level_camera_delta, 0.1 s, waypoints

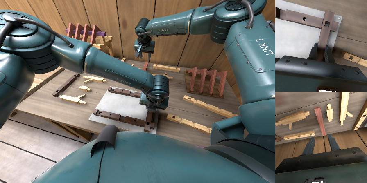R 52 302 584, 13 88 46, -97 1 25, 44. L 68 403 253, 1 97 26, 97 5 -24, 23. Base. Head -15 48. Camera 442, 0 74 67, 100 0 0

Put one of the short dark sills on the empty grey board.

R500499500 L502500499500500500477 B501500500 E503495
